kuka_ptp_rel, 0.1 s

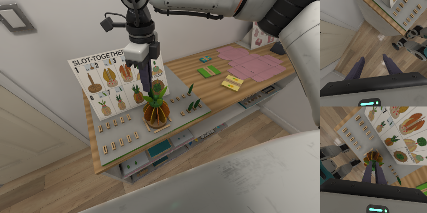R joints 108 23 -94 91 -74 93 12, 463 -78 243, 0 0 -100, 82 -57 0, 12. L joints -12 126 14 88 125 -91 -28, 407 472 332, 0 0 -100, -57 -82 0, 70. Torso joints 370. Base. Head -18 52. Camera 142 -23 532, 59 -19 -79, -31 -95 0

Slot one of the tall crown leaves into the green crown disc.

R: GRIP(17.1)
